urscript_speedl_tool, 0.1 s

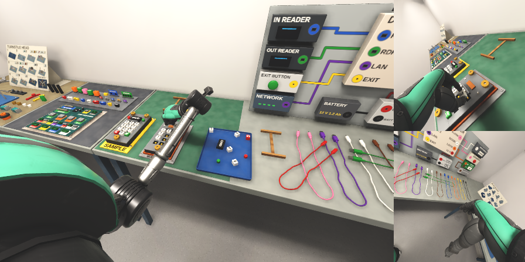R 478 142 -79, -1 100 0, 79 1 61, 96, tips 15 -12 123, 21 106 124, 4 106 125, -13 107 122, -28 104 102. L -101 419 548, -11 97 21, 83 20 -52, 5, tips 15 -33 124, 15 -61 125, 7 -45 63, -10 -43 56, -22 -42 51. Base. Camera 505, -2 64 77, 100 3 0

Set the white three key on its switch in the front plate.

speedl(in_tool([0.000, 0.000, 0.000, 0.00, 0.00, 0.00]), a=5) # right
rq_move(0) # right
set_thumb([0.000, 0.000, 0.000]) # right
set_index([0.000, 0.000, 0.000]) # right
set_middle([0.000, 0.000, 0.000]) # right
set_ring([0.000, 0.000, 0.000]) # right
set_little([0.000, 0.000, 0.000]) # right
speedl(in_tool([-0.003, -0.011, 0.043, 0.01, 0.00, -0.16]), a=5) # left
rq_move(255) # left
set_thumb([0.000, 0.000, 0.000]) # left
set_index([0.000, 0.000, 0.000]) # left
set_middle([0.000, 0.000, 0.000]) # left
set_ring([0.000, 0.000, 0.000]) # left
set_little([0.000, 0.000, 0.000]) # left
set_base([0.000, 0.000, 0.00])
